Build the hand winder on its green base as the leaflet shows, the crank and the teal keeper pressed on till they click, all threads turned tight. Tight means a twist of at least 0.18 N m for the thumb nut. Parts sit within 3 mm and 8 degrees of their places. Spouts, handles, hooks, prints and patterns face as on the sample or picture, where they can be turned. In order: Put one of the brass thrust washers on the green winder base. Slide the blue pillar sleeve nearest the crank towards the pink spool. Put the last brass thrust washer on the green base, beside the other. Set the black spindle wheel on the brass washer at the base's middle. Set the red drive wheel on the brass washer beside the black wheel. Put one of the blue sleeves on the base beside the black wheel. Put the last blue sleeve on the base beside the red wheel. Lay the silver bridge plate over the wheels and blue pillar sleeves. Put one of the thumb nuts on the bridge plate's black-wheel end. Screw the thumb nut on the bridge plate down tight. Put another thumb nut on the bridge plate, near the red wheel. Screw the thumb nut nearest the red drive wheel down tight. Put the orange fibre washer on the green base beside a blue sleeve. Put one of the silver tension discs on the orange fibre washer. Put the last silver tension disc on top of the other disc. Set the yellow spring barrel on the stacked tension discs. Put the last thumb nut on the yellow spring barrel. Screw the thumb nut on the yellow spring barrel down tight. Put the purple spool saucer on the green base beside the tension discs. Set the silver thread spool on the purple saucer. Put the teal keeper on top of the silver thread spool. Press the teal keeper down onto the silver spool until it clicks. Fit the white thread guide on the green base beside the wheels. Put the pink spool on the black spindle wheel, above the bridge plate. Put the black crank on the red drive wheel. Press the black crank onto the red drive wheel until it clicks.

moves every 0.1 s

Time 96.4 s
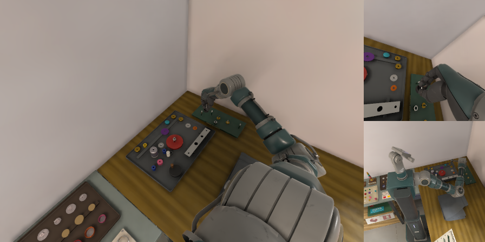C548 R527641391499600500456499590002t515537624i524555626m507554625r490543556l478542551e576607298 E454548

R542503514500509500500
R535505512500507500500
R527507509500506499500
R520508507501504499500
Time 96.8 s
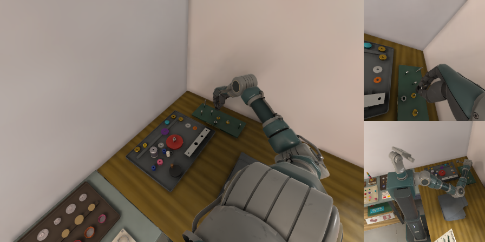C548 R542643397500600500466500594002t515537624i524555626m507554625r490543556l478542551e577606297 E454548

R515510504501503500500
R510513502500502500500
R505518501
R501521500
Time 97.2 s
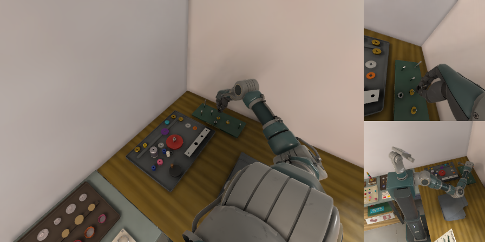C548 R547650398500600500469500595002t515537624i524555626m507554625r490543556l478542551e576607297 E454548

R500520499
R500514499
hold
hold
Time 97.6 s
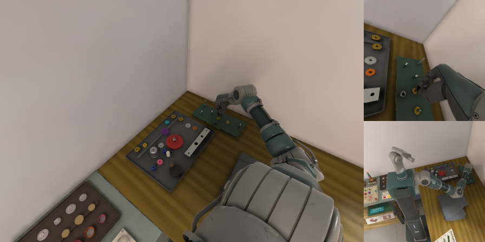C548 R547655398500600500469500595002t515537624i524555626m507554625r490543556l478542551e575609296 E454548

hold
hold
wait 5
R499503498503500499500
R499507497505500499500
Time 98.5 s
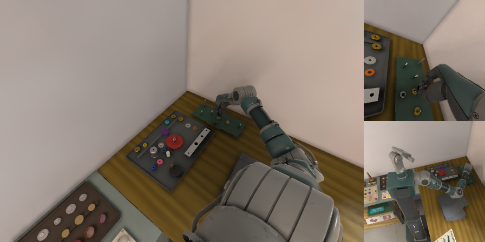C548 R547656398501600502469498595002t515537624i524555626m507554625r490543556l478542551e575610295 E454548

R500508498
R500504500
R500504500
R500503499
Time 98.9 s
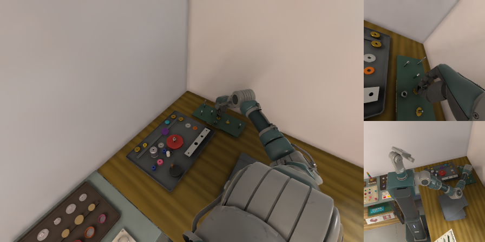C548 R547659399501600504469496595002t515537624i524555626m507554625r490543556l478542551e574611294 E454548

R500502498
hold
hold
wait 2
R499502498
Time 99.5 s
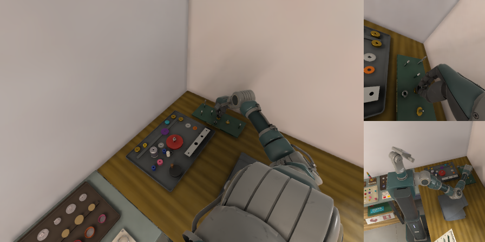C548 R547659398501600504469496595002t515537624i524555626m507554625r490543556l478542551e574611294 E454548

R499506498
R500508498
R500507499
R500504499t501507497i499495498m499497499
